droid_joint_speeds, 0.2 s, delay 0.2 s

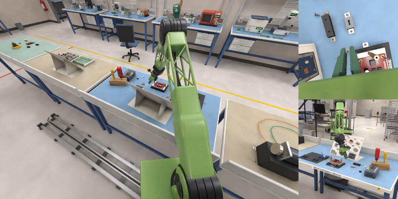R joints -2 56 94 56 25 76, 986 114 63, 24 35 -90, 83 -56 0, 11. Torso joints 816. Base. Camera 19 188 852, 67 -5 -74, -8 -100 0

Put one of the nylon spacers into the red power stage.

[0.09, -0.05, 0.10, 0.18, -0.16, 0.13, 1.00, 0.000, 0.000, 0.000, 0.00]
